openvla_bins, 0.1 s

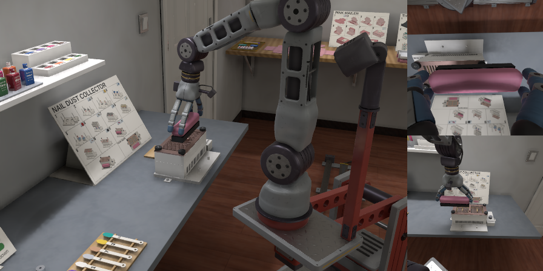R -59 -43 1443, -11 90 43, -33 37 -87, 126, tips 18 -88 137, 18 89 136, -18 89 137, -18 -88 137. Base. Camera 1530, 0 -92 -40

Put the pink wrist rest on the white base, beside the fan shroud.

140 127 141 128 128 128 255 128 128 128 128 128 128 128 128 128 128 128 128 128 128 128
